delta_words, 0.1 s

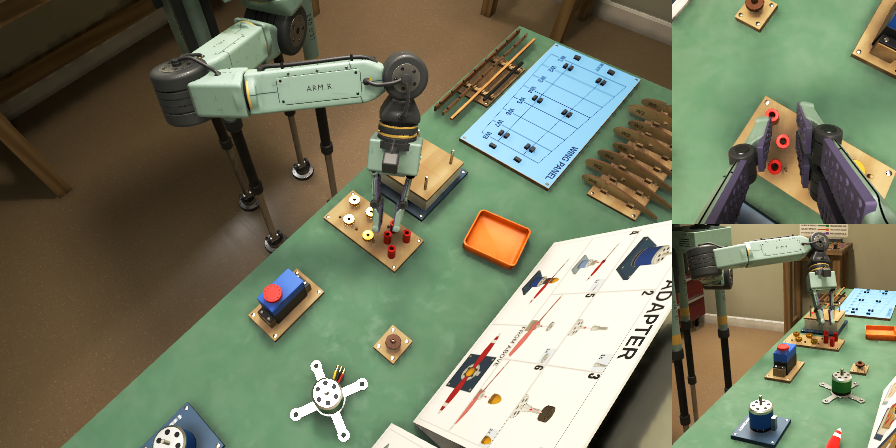R 38 700 440, -12 83 -54, -98 0 22, 21. Camera 1648, -7 85 53, 100 8 0

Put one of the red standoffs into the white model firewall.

R right 2 down 28 away 7
